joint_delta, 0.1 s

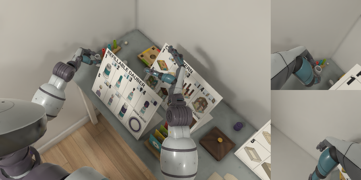R joints 26 30 -17 121 -125 22 -109, 662 -63 418, 24 97 7, 95 -25 17, 119, tips 21 -13 152, 30 130 154, 6 130 155. L joints 10 13 9 117 5 -56 76, 678 344 149, 69 -43 -59, -53 -85 1, 17, tips 21 -32 153, 23 -82 155, 8 -56 79. Torso joints 547. Base. Camera 74 -327 1191, 44 29 -85, 55 -83 0

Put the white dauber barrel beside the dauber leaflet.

R501499501501498502501500t500500500m500500500 L431498499534445524573485t501488498i502512497m500500500 B500500500
